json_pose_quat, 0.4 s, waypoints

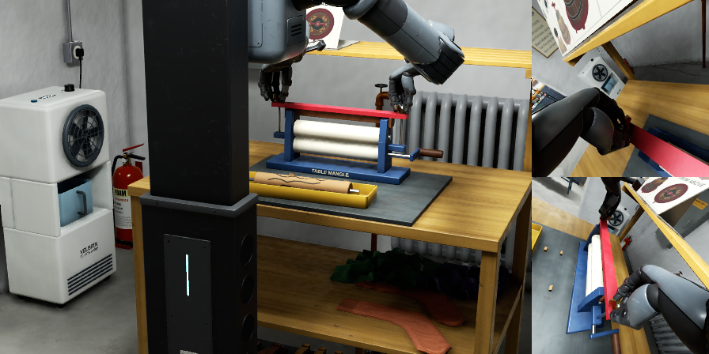R 630 -223 216, 0 0 -100, 58 82 0, 14, tips 17 30 124, 25 60 125, 6 62 125, -14 63 121. L 642 138 214, 0 1 -100, -57 -82 -1, 16, tips 17 -29 123, 25 -63 125, 6 -61 125, -14 -62 121. Base. Camera -1504 -742 673, 88 38 -29, 39 -92 0
{"right": {"position": [0.630, -0.223, 0.216], "rotation": [0.002, -0.303, -0.953, 0.001], "gripper": 0.014, "thumb": [0.017, 0.030, 0.124], "index": [0.025, 0.060, 0.125], "middle": [0.006, 0.062, 0.125], "ring": [-0.014, 0.063, 0.121]}, "left": {"position": [0.642, 0.138, 0.214], "rotation": [0.005, -0.955, 0.296, 0.000], "gripper": 0.016, "thumb": [0.017, -0.029, 0.123], "index": [0.025, -0.063, 0.125], "middle": [0.006, -0.061, 0.125], "ring": [-0.014, -0.062, 0.121]}, "base": [0.000, 0.000, 0.000]}

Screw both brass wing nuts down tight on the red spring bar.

{"right": {"position": [0.631, -0.223, 0.216], "rotation": [0.002, -0.334, -0.943, 0.000], "gripper": 0.000, "thumb": [0.018, 0.045, 0.119], "index": [0.024, 0.052, 0.122], "middle": [0.006, 0.057, 0.123], "ring": [-0.013, 0.054, 0.121]}, "left": {"rotation": [0.005, -0.947, 0.320, 0.000], "gripper": 0.012, "thumb": [0.017, -0.030, 0.124], "index": [0.025, -0.064, 0.125], "middle": [0.006, -0.053, 0.125], "ring": [-0.014, -0.054, 0.121]}, "base": [0.000, 0.000, 0.001]}
